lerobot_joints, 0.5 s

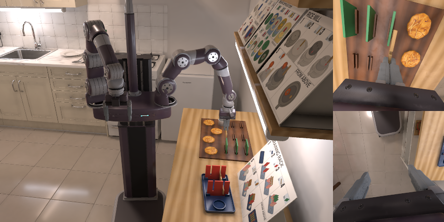R joints -28 7 5 114 0 55 28, 347 -38 389, 0 0 -100, 0 100 0, 94. L joints 96 30 40 89 1 20 74, 23 562 128, 0 1 -100, -16 -99 -1, 5. Torso joints 832. Base. Camera 1459 144 998, -89 3 -46, 4 100 0
{"right_j1.pos": -27.6, "right_j2.pos": 6.8, "right_j3.pos": 4.5, "right_j4.pos": 114.3, "right_j5.pos": -0.1, "right_j6.pos": 54.5, "right_j7.pos": 27.6, "right_grip.pos": 100, "left_j1.pos": 95.8, "left_j2.pos": 30.3, "left_j3.pos": 40.1, "left_j4.pos": 88.5, "left_j5.pos": 0.9, "left_j6.pos": 20.2, "left_j7.pos": 73.9, "left_grip.pos": 6, "t1.pos": 831.8, "forward.pos": 0.0, "left.pos": 0.0, "turn_left.pos": 0.0}

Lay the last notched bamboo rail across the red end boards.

{"right_j1.pos": -27.5, "right_j2.pos": 6.7, "right_j3.pos": 4.5, "right_j4.pos": 114.3, "right_j5.pos": 0.0, "right_j6.pos": 54.5, "right_j7.pos": 27.5, "right_grip.pos": 100, "left_j1.pos": 77.6, "left_j2.pos": 23.0, "left_j3.pos": 43.9, "left_j4.pos": 98.2, "left_j5.pos": 0.3, "left_j6.pos": 14.8, "left_j7.pos": 93.9, "left_grip.pos": 0, "t1.pos": 831.8, "forward.pos": 0.0, "left.pos": 0.0, "turn_left.pos": 0.0}
